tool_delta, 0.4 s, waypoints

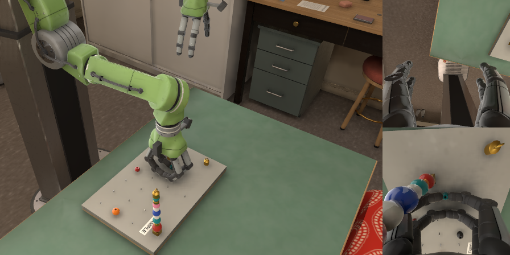R -34 709 670, 0 100 0, 82 0 -57, 7, tips 18 -13 131, 18 11 131, -18 6 129, -18 -6 129. L 28 503 1025, 0 100 0, -34 0 -94, 126, tips 18 74 147, 18 -74 147, -18 -74 147, -18 74 147. Base. Camera 726, 2 63 77, 100 -4 0

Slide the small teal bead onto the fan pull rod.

R501499430500500500493t500504498i500494497m500496498r500503498 L500500500500500500500 B500500500
